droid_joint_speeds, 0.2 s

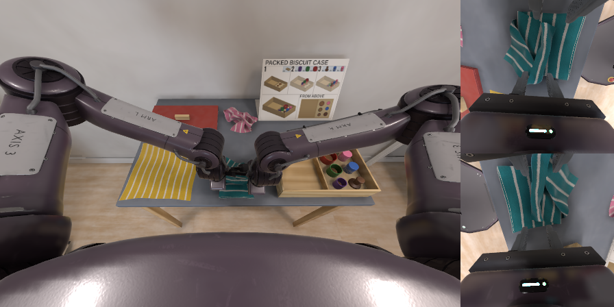R joints 92 31 -112 128 -69 -30 93, 373 -79 71, 31 7 -95, 95 -1 31, 38. L joints 99 20 -117 121 -62 -24 97, 390 31 69, 31 -9 -95, -95 0 -31, 38. Torso joints 730. Base. Head 0 56. Camera 126 0 629, 56 0 -83, 0 -100 0

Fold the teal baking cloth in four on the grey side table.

[-0.06, 0.02, 0.07, -0.21, 0.00, 0.49, -0.20, 0.62, -0.10, -0.07, 0.08, -0.19, -0.08, 0.48, -0.07, 0.62, 0.000, 0.000, 0.000, 0.00, 0.00, 0.00]
